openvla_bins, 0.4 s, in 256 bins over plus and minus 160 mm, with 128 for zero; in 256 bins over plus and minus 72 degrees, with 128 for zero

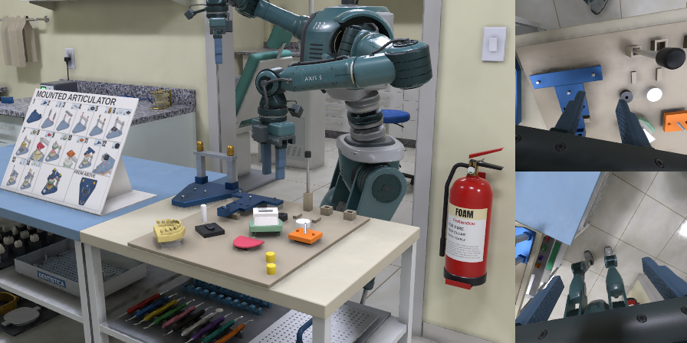R -119 -346 1799, 2 96 26, -8 -26 96, 110. L 37 0 1371, 2 96 27, 55 21 -81, 44. Base. Camera 1332, -2 -96 -26

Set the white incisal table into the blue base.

128 128 128 128 128 128 255 152 152 95 128 101 121 101 128 128 128
